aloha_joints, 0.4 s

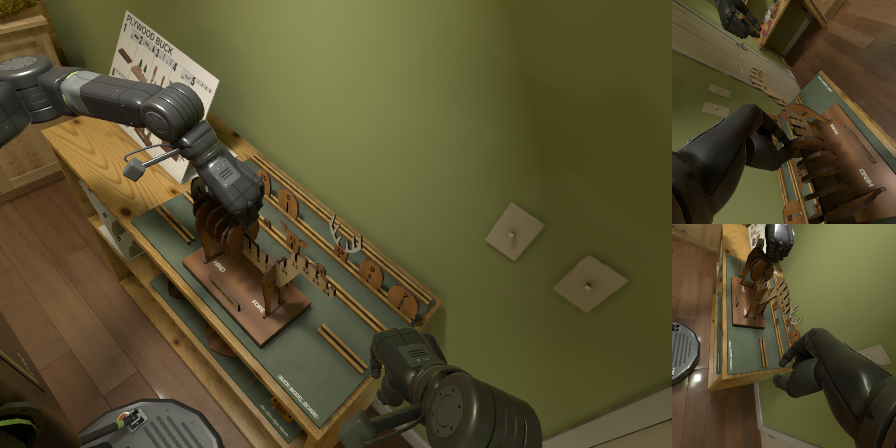R joints 89 85 -72 109 114 -74 -30, 376 -352 1155, 0 0 -100, 57 82 0, 5, tips 15 33 124, 16 61 126, 6 44 74, -10 40 66, -21 39 60. L joints 83 36 -74 109 87 -62 -21, 436 17 1107, 26 -2 -97, -4 100 -3, 0, tips 15 -38 124, 16 -54 125, 7 -45 65, -10 -42 58, -22 -42 52. Torso joints 378. Base. Camera 145 -382 1703, 54 36 -76, 68 -72 14
[1.442, 0.632, -1.288, 1.903, 1.511, -1.081, -0.360, 0.00, 0.015, -0.038, 0.124, 0.016, -0.054, 0.125, 0.007, -0.045, 0.065, -0.010, -0.042, 0.058, -0.022, -0.042, 0.052, 1.552, 1.490, -1.250, 1.910, 1.991, -1.291, -0.532, 0.05, 0.015, 0.033, 0.124, 0.016, 0.061, 0.126, 0.006, 0.044, 0.074, -0.010, 0.040, 0.066, -0.021, 0.039, 0.060, 0.378, 0.000, 0.000, 0.000]

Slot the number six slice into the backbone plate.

[1.407, 0.636, -1.305, 1.909, 1.476, -1.054, -0.365, 0.00, 0.016, -0.044, 0.122, 0.017, -0.048, 0.123, 0.007, -0.045, 0.064, -0.010, -0.041, 0.058, -0.021, -0.041, 0.053, 1.552, 1.490, -1.250, 1.910, 1.991, -1.291, -0.532, 0.05, 0.015, 0.033, 0.124, 0.015, 0.061, 0.126, 0.006, 0.044, 0.074, -0.010, 0.041, 0.065, -0.020, 0.039, 0.059, 0.378, 0.000, 0.000, 0.000]
